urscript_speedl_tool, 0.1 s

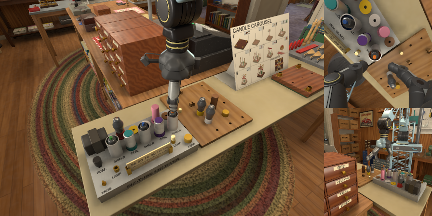R 32 377 454, -1 100 2, 18 -2 98, 46, tips 0 -36 176, 30 124 157, 0 34 179, -30 124 158. Camera 560, -2 68 73, 100 3 0

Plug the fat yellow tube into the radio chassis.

speedl(in_tool([-0.099, 0.120, 0.037, 0.03, 0.01, 0.04]), a=5)
rq_move(191)
set_thumb([0.000, 0.000, 0.000])
set_index([0.000, 0.000, 0.000])
set_middle([0.000, 0.000, 0.000])
set_ring([0.000, 0.000, 0.000])
